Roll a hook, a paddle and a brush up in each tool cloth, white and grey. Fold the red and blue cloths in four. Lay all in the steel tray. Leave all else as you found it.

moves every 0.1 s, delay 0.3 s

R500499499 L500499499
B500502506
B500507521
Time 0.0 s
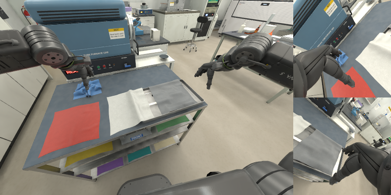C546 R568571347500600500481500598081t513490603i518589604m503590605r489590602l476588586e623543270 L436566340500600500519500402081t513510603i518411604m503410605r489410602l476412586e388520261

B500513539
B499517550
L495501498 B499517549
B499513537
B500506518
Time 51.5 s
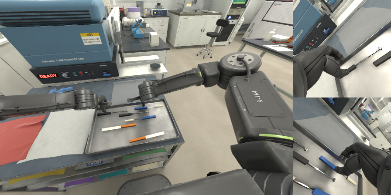C546 R495610346500600500485500599027t512519604i518559605m503560605r489560602l477562592e571541318 L442610335500600500519500402028t513481605i518441605m503440605r490440602l477438592e388541270

R501519498 L504518500
R501519498 L504519499
R501518498500501500500 L504519499
R501516499 L503516499
R501513499 L502513499
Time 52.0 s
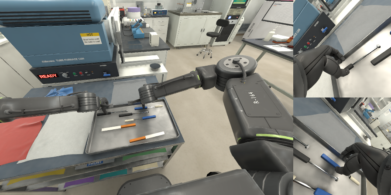C546 R496615345500600500485500599027t512519604i518559605m503560605r489560602l477562592e571544318 L443615335500600500518500402028t513481605i518441605m503440605r490440602l477438592e388543271

R501511499 L501511499
R501510499 L500509499
L500507499
Rm500502501
Rm500503501
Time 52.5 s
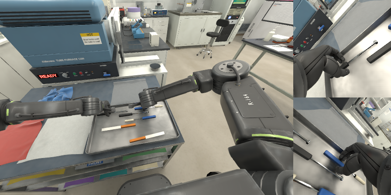C546 R496620345500600500486500599027t512519604i518559605m503559605r489560602l477562592e570548319 L444620335500600500518500402028t513481605i518441605m503440605r490440602l477438592e389547273

Rm500504501
L500502500
Rm500504501
Rt500502500i500498500m500499500r500497500l500497500 Lt500498500i500502500m500503500r500503500l500503500
Rt500504500i500496500m500496500r500495500l500495500 Lt500495500i500504500m500505500r500506500l500505500
Rr500494500l500495500 Li500504500m500505500l500505500
Ri500496500m500496500r500494500l500495500 Lt500494500i500504500m500505500r500506500l500505500
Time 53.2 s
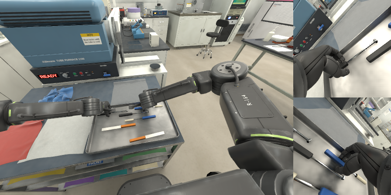C546 R496621346500600501486499599026t513519604i518559605m503558605r489560602l477562592e569549320 L444621336500600500518500402027t513481605i518441605m503441605r490440602l477438592e389548274

Rt500505500i500496500m500495500r500494500l500495500 Lt500493499i500504500m500505500r500506500l500505500
Ri500496500r500494500l500494500 Li500504500m500505500r500506500l500506500
Rt500505500i500496500m500495500r500494500l500494500 Lt500493499i500504500m500505500r500506500l500506500
Rt500505500i500496500m500495500r500494500l500494500 Li500504500m500505500r500506500l500506500
Rt500506500i500496500m500495500r500494500l500494500 Lt500495500i500505500m500505500r500506499l500506500
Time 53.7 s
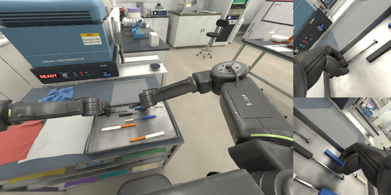C546 R496621346500600500486500599018t512522605i518553605m503551605r489551602l477553592e569549320 L444621336500600500518500402017t513477605i518447605m503448605r490449603l477446592e389548274

Rt500506500i500495500m500495500l501495500 Lt500501500i500505500m500500499l500505500
Rt500501500i500495500m500500499 Lt500496499i500501499m500501499r500501499
Rt501508498i500498499m500499499 Lt500490497i500503498m500502499r500501500
Rt501514496i500496498m500498499r500498499 Lt501484495i500505498m500504499r500501500
Rt502519494i499494497m500496499 Lt501483495i499507498r500502499
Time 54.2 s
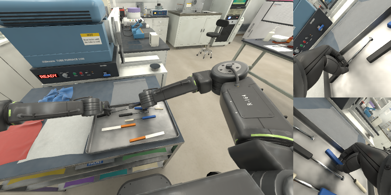C546 R496621346500600500486500599010t512524605i518548606m503546606r489543603l477545592e570549319 L444621336500600500518500402011t513475605i518452606m503453605r489456602l477455592e389548274

Ri499493497m500496498 Lm500504498r501503499
Rt501518494i499492497m500495498r501496498l500499500
Ri500491497 Li500507497m501505498
Rm501495498r501497499
hold
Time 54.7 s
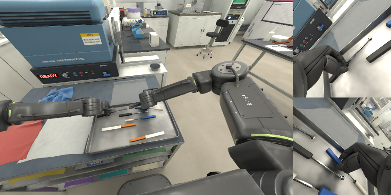C546 R496621346500600500486500599008t513526605i517548605m503546605r489543603l477544592e570549319 L444621336500600500518500402008t513473604i517452605m503453605r489456602l477456592e389548274

hold
R500499500 L501499499
R500497500e500495500 L501496499
R500494500e499493500 L501493499
R501490499 L500490500
R500485501 L496484501
R500481504 L493479504
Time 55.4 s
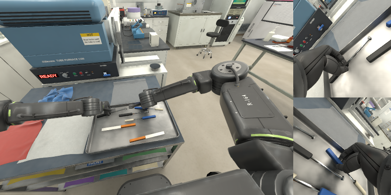C546 R496621346500600500486500599008t513526605i518548605m504545605r489542603l477543592e570548319 L444621336500600500518500402008t514473604i518451605m504453605r490456603l477456592e389548274

R499478508 L489475506
R498476510t499517495 L488474508
R498475510 L488473508e496486492
R498477509 L488474507e498484493
R499483507 L492480505e499487495
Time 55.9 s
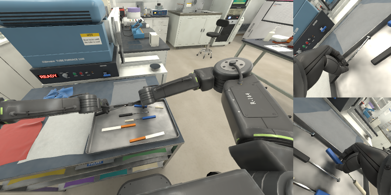C546 R496617347500600500486500599008t513526605i518548605m504545605r489542603l477543592e570545319 L442616337500600500518500402008t514473604i518451605m504453605r490456603l477456592e388545272

Lt499485495r500502499e500493498
hold
R501498500
hold
hold
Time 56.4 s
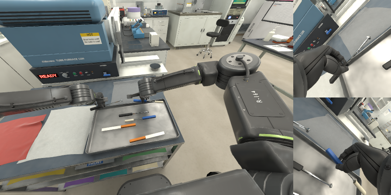C546 R495609350500600500486500599008t513526605i518548605m504546605r489542603l477543592e570541318 L438608339500600500518500402008t514473604i518451605m504453605r490456603l477456592e387540269

hold
hold
R501500499
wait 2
R494499511500498500500 L495497500500503500500
R487498524500496500500e487500503 L489495500500505500500t498486495m500506497
R481498535500494500500e479503505 L484493500500507500500
R479498539501493500500t498517494m500494497e477503505 L482492500500508500500
R478498541501493500500e475505505 L482491500500509500500
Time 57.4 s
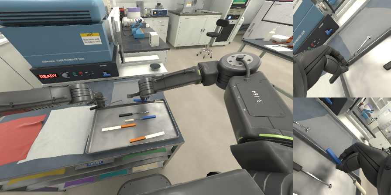C546 R495609351500600500486500599008t513526605i518548605m504546605r489542603l477543592e570541318 L438607339500600500517500401008t514473604i518451605m504453605r490456603l477456592e387540269

R478498541501493501500e473507505 L482491501500509500500
R478498542501493501500 L482491501500509500500
R477498540501492501500 L483492501500508500500
R473503533501492501500 L487494500
R468509524501493501500
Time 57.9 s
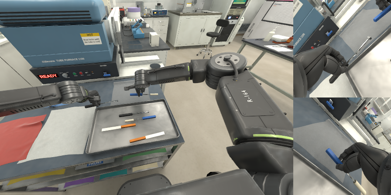C546 R488608363501600500479501598008t513526605i518548605m503545605r489543603l477543592e562542320 L432605340500600500508500400008t513473604i518451605m504454605r490456603l477456592e383539263

R464515516501493500500
R462518512501494500500 L500499499
R461518511501493500500
R462517510501494501500
R472513507
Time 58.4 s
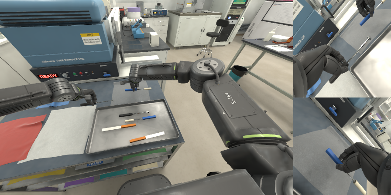C546 R477610377500600500469500595008t513526605i518548605m503545605r489543603l477543592e550548321 L427603340500600500500500400008t513473604i518451605m504454605r490456603l477456592e381539259

hold
hold
R499500499500499500500
hold
hold
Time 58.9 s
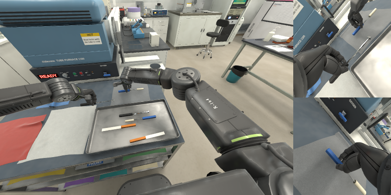C546 R464616381500600500462500593008t513526605i518548605m503545605r489543603l477543592e536555319 L427603340501600500500500400008t513473604i518451605m504454605r490456603l477456592e381539259

hold
hold
R501503499
R501506499
R501509499
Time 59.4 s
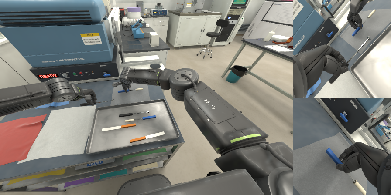C546 R463617381500600500461500592008t513526605i518548605m503545605r489543603l477543592e535556319 L427603340501600500500500400008t513473604i518451605m504454605r490456603l477456592e381539259

R501510499e494505499
R501510499
R501509499
R502506499
hold
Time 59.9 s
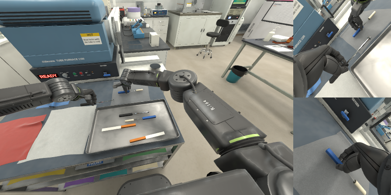C546 R463619381500600500461500592008t513526605i518548605m503545605r489543603l477543592e534557319 L427603340501600500500500400008t513473604i518451605m504454605r490456603l477456592e381539259

hold
hold
hold
Rt499509498i499496499m500497499r500499499
Rt500499500i500499500m500499500r500499500
Ri500501500m500501500r500501500l500501500
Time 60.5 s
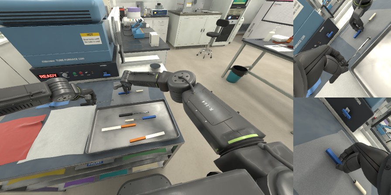C546 R463621381500600500461500592008t513526605i518548605m503545605r489543603l477543592e534557319 L427602340501600500500500400008t513473604i518451605m504454605r490456603l477456592e381539259

Rt500499500i500502500m500502500r500502500l500502500 Li500506498m500507496
Rt500499500i500503500m500503500r500503500l500503500
Rt500498500i500503500m500503500r500503500l500504500
Rt500494499i500508499m500510499r500512500l500512500
Rt500496499m500510499r501511499l500515500
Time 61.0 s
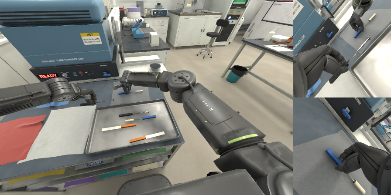C546 R463621381500600500461500592012t513524605i518550606m503547606r489544603l477544592e534557319 L427602340501600500500500400008t513473604i518451605m504454605r490456603l477456592e381539259

Ri500505500m500508500r501507499l499511500
Rr500506500l500506500
Rt500501500r500504500
hold
hold
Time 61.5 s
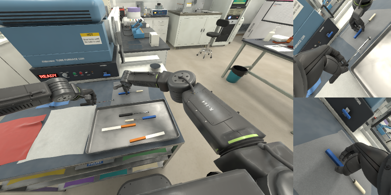C546 R463621381500600500461500592026t513519604i518558605m503558605r490556602l477559592e534557319 L427602340501600500500500400008t513473604i518451605m503454605r490456602l477456592e381539259

hold
R501490499
R501480499
R501471499
R502469499
R502476499
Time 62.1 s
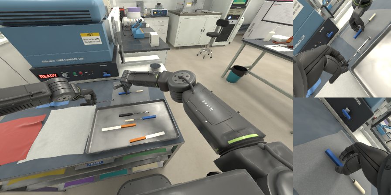C546 R463621381500600500461500592026t513520604i518558605m503559605r490559602l477561592e534557319 L427602340501600500500500400008t513473604i518451605m503454605r490456602l477456592e381539259

hold
hold
hold
hold
R501499498
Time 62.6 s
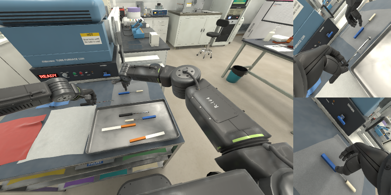C546 R463612381500600500462500592026t513520604i518558605m503559605r490559602l477561592e535553319 L427602340501600500500500400008t513473604i518451605m503454605r490456602l477456592e381539259

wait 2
R509496479499501500500
R517493460497502499500t500499500i500501500e532480504
R525490443495503498500e543474504
R529489435494503498500l500501500e543472502
R531489432493503497500e540476500
R530489431493503497500m500501500r500501500e537478498
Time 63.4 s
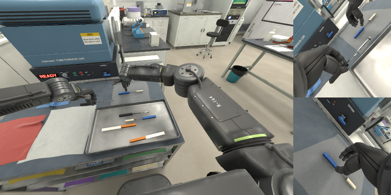C546 R464611379500600499462501592026t513520604i518558605m503559605r490559602l477561592e539550320 L427602340501600500500500400008t513473604i518451605m503454605r490456602l477456592e381539259

R530489431493503497500e532482497
R530490431492504497500e529484496
R527495435492504497500e523487496
R524500438492504497500e515486496
R521505441492503497500e507482495
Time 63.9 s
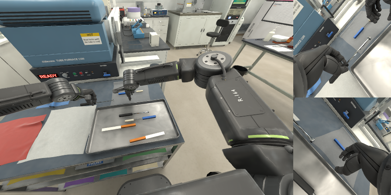C546 R475607353503600492466509594028t513519604i518559605m503560605r490560602l477561592e554541320 L427603340501600500500500400008t513473604i518451605m503454605r490456602l477456592e381539259

R519507442491503497500e504483496
R519508443491503497500e500480495
R519508443491503497500e499484496
R519508443492503498500e496487496
R518508443492504498500e496492498
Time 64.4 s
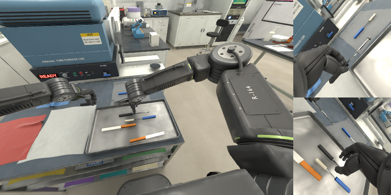C546 R484607329505598483470518594028t513519604i518559605m503560605r490560602l477562592e561535319 L427603340501600499500499400008t513473604i518451605m503454605r490456602l477456592e381539259

R518508444492504497500e493488498
R517508446492503497500e490488498
R513506460494502498500e491490498
R509503475
R505501489498501499500
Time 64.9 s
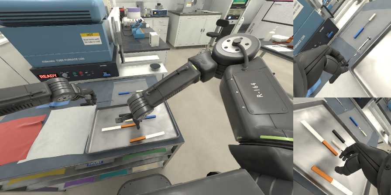C546 R490610310507596474474527593028t513519604i518559605m503560605r490560602l477562592e560530317 L427602340501600500500500400008t513473604i518451605m503454605r490456602l477456592e381539259

hold
hold
hold
R501504499503495501500t500502500i500498500m500497500r500497500l500498500
R501510499507489503500t500505499i500497499m500498499 Lt497485495
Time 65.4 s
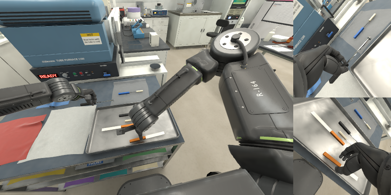C546 R493612298508594468477533592028t513519604i518559605m503560605r490560602l477562592e557527317 L427603340501600500500500400008t513473604i518451605m503454605r490456602l477456592e381539259

R501515499510485504500t500502500i500498500m500498500r500498500l500499500
R501516498511483504500t500504500i500498500l500499500
R501515498509487503500t500499500i500500501
R501512498t500499500
R501511499i500501500
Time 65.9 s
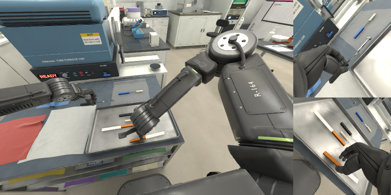C546 R494614298509596473470529591022t513522604i518557605m503558605r490558602l477560592e557528317 L427603340501600500500500400008t513473604i518451605m503454605r490456602l477456592e381539259

R501510499
R501510499
R501509499
hold
hold
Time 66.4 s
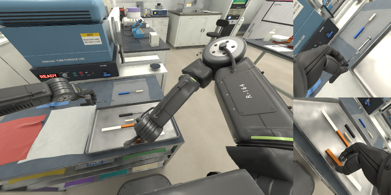C546 R494619298509598481459521589023t513522604i518557606m503557605r490558602l477559592e555532318 L427603340501600500500500400008t513473604i518451605m503454605r490456603l477456592e381539259

R501503499
hold
Rm501500500
hold
Rt500502500i500499500m500498500r500497500l500497500
Rt500504500i500497500m500495500r500495500l500495500
Rr500495500l500495500
Rt500504500i500498501m500495500r500495500l500494500
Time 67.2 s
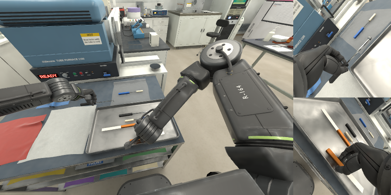C546 R493621298509598482459520589022t513522604i518556605m503557605r490558602l477559592e555534319 L427603340501600500500500400008t513473604i518451605m503454605r490456603l477456592e381539259

Rt500503500i500498501m500496500r500495500l500494500 Lt499485495
Rt500504500i500498501m500495500r500495500l500494500
Rt500499500i500502500m500495500r500495500l500494500
Rt500501500i501500500m499500500r500496500
Rt500508498i500497499m500500499l500499499
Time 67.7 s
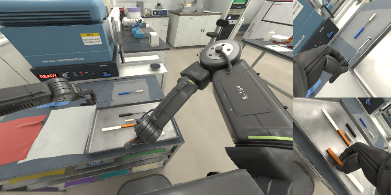C546 R493621298509598482459520589012t513526604i517552605m504550605r490550602l477551592e555534319 L427603340501600500500500400008t513473604i518451605m503454605r490456603l477456592e381539259

Rt501514496i500494499m500499499
Rt501516494i499493498m501497498
Rt501515495r500497499
Rm500496499
Ri500493498m500496499l500499500
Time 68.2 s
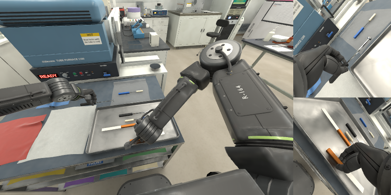C546 R493621298509598482459520589010t513527605i518550605m503548605r490545602l477546592e555534319 L427603340501600500500500400008t513473604i518451605m503454605r490456603l477456592e381539259

hold
hold
R501499499
R501496500
R501493500e502492498
R501489502e504489497
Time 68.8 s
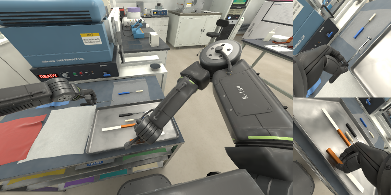C546 R493621298509598482459520589009t513528604i518550605m504548605r489545602l476546591e555534319 L427603340501600500500500400008t513473604i518451605m503454605r490456603l477456592e381539259

R499483507e506484495
R498477513e513480494
R497472518e515478492
R496471523e515478491
R491477534501501501500e513485494
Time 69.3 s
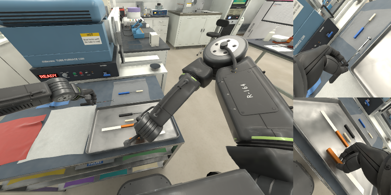C546 R493618299509598481459521589009t513528604i518551605m504548605r489545602l476545591e556531318 L427602340501600500500500400008t513473604i518451605m503454605r490456603l477456592e381539259

R486485546e506493497
R482492556502501501500e500500500
R480496561503501501500
R479497563503501501500
R479498564503501502500
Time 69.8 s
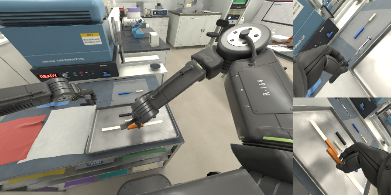C546 R490609311508598482459520589009t513528604i518551605m504548605r489545602l476545591e560524316 L427603340500600500500500400008t513473604i518451605m503454605r490456603l477456592e381540259

R479497564503502502500t499513496i499491497m500496498r501497498e485512505
R479498564503502502500e481512505
R479498564
R479499563504501501500i500492497r500499499
R480502554504501502500
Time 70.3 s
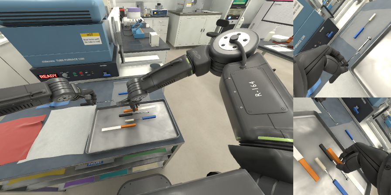C546 R482608333507598484460518590009t513528604i518551605m504548605r490545602l476545591e557527317 L427602340500600500500500400008t513473604i518451605m503454605r490456603l477456592e381539259

R482506545
R483509537504501502500e480529506
R484511533
R484513530503501501500
R484513530503501501500
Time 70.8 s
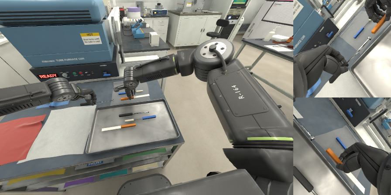C546 R474609357505599487462514591009t513528604i517550605m503548605r490545602l476545591e549533319 L427602340500600500500500400008t513473604i518451605m503454605r490456603l477456592e381539259

R483513530503501501500
R484512528503501501500
R489508520
R494505511
Lt500485495i499506498
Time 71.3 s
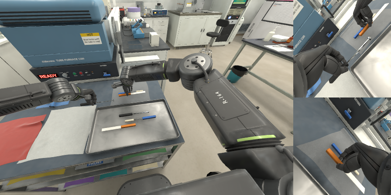C546 R467613369504599490463511592009t513528604i517550605m503548605r490545602l476545591e541543320 L427603340500600500500500400008t513473604i518451605m503454605r490456603l477456592e381539259

hold
R500500499501500501500
hold
hold
hold
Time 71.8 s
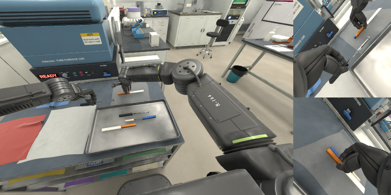C546 R465615374504600491463509592009t513528604i517550605m503548605r490545602l476545591e536547319 L427603340500600500500500400008t513473604i517451605m503454605r490456602l477456592e381539259

R502502499
R501506499
R501509499
R501510499
R501511499
R501510499
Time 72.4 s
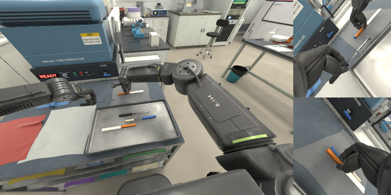C546 R465616374503600492463508592009t513528604i517550605m503548605r490545602l476545591e536548319 L427603340501600500500500400008t513473604i517451605m503454605r490456602l477456592e381539259

R501511499
R501510499
R502507499
R502504499
R502504499t501514495r500499500
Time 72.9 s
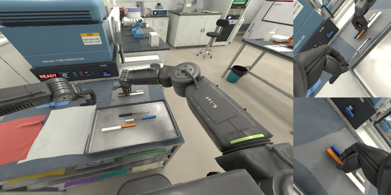C546 R465620374503600492463509592009t513528604i517550605m503548605r490545602l476545591e535551319 L427603340501600500500500400008t513473604i517451605m503454605r490456602l477456592e381539259

hold
hold
Rt500507498i500496499m500499499
Rt499500500i500499500m500501500r500500499
Rt500499500i500501500r500501500l500501500
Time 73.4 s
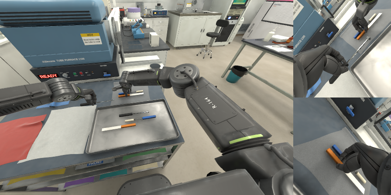C546 R465621374503600493463508593008t513528604i517550605m503547604r490545602l476545591e535552320 L427603340501600500500500400008t513473604i517451605m503454605r490456602l477456592e381539259

Rt500499500i500502500m500503501r500503500l500502500
Rt500499500i500503500m500504501r500503500l500503500
Rt500499500i500503500m500505501r500504500l500504500
Rt500498499m500506501
Rm500507502
